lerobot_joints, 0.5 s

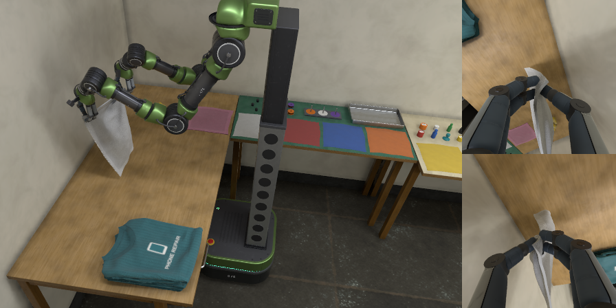R joints -34 27 99 -37 -92 -138, 595 29 1185, 14 -4 -99, -93 34 -14, 2, tips 0 -9 142, 12 9 144, -12 11 145. L joints 9 26 99 26 -84 150, 670 261 1185, 13 -4 -99, 88 -46 14, 0, tips 0 6 143, 12 -8 145, -12 -7 144. Torso joints 807. Base. Camera -78 1452 2113, 8 -75 -65, -99 -14 5
{"right_j1.pos": -34.4, "right_j2.pos": 26.5, "right_j3.pos": 98.8, "right_j4.pos": -37.3, "right_j5.pos": -91.6, "right_j6.pos": -137.8, "right_grip.pos": 2, "right_thumb_x.pos": 0.0, "right_thumb_y.pos": -9.3, "right_thumb_z.pos": 142.3, "right_index_x.pos": 11.5, "right_index_y.pos": 8.7, "right_index_z.pos": 144.3, "right_middle_x.pos": -11.5, "right_middle_y.pos": 11.2, "right_middle_z.pos": 145.2, "left_j1.pos": 9.3, "left_j2.pos": 26.4, "left_j3.pos": 99.2, "left_j4.pos": 25.5, "left_j5.pos": -84.1, "left_j6.pos": 149.8, "left_grip.pos": 0, "left_thumb_x.pos": 0.0, "left_thumb_y.pos": 6.2, "left_thumb_z.pos": 142.6, "left_index_x.pos": 11.5, "left_index_y.pos": -7.6, "left_index_z.pos": 145.3, "left_middle_x.pos": -11.5, "left_middle_y.pos": -7.2, "left_middle_z.pos": 144.3, "t1.pos": 807.1, "forward.pos": 0.0, "left.pos": 0.0, "turn_left.pos": 0.0}

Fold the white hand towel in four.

{"right_j1.pos": -34.4, "right_j2.pos": 26.4, "right_j3.pos": 98.9, "right_j4.pos": -37.3, "right_j5.pos": -91.6, "right_j6.pos": -137.8, "right_grip.pos": 0, "right_thumb_x.pos": 0.0, "right_thumb_y.pos": 7.1, "right_thumb_z.pos": 134.0, "right_index_x.pos": 11.5, "right_index_y.pos": -3.3, "right_index_z.pos": 139.1, "right_middle_x.pos": -11.5, "right_middle_y.pos": -3.9, "right_middle_z.pos": 138.9, "left_j1.pos": 9.3, "left_j2.pos": 26.4, "left_j3.pos": 99.2, "left_j4.pos": 25.5, "left_j5.pos": -84.1, "left_j6.pos": 149.8, "left_grip.pos": 0, "left_thumb_x.pos": 0.0, "left_thumb_y.pos": -11.0, "left_thumb_z.pos": 132.9, "left_index_x.pos": 11.5, "left_index_y.pos": 7.8, "left_index_z.pos": 138.3, "left_middle_x.pos": -11.5, "left_middle_y.pos": 5.5, "left_middle_z.pos": 138.5, "t1.pos": 807.1, "forward.pos": 0.0, "left.pos": 0.2, "turn_left.pos": 0.0}
